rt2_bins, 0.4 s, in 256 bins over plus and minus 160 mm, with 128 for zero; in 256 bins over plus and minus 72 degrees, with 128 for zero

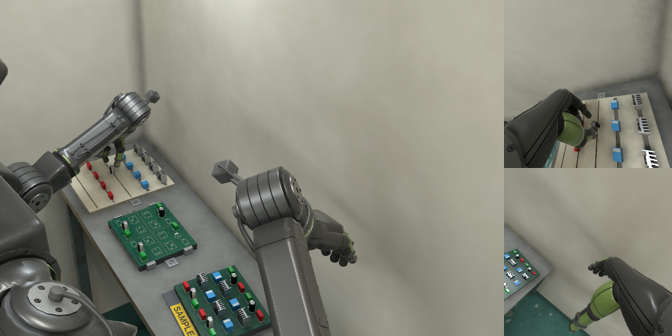R 411 -269 309, 0 0 -100, 100 0 0, 96, tips 15 -12 123, 21 106 124, 4 106 125, -13 107 122, -28 104 102. L 513 457 50, 7 1 -100, 33 -94 1, 9, tips 15 -30 124, 15 -64 125, 6 -43 75, -10 -41 66, -22 -39 60. Base. Camera -88 -646 940, 57 57 -59, 73 -68 6

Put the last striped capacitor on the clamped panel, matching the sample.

0 128 128 128 128 128 128 0 128 128 128 128 128 128 128 128 128 128 128 128 128 128 128 128 128 117 129 128 126 231 128 128 128 128 128 128 128 128 128 128 128 128 128 128 128 128 128 128
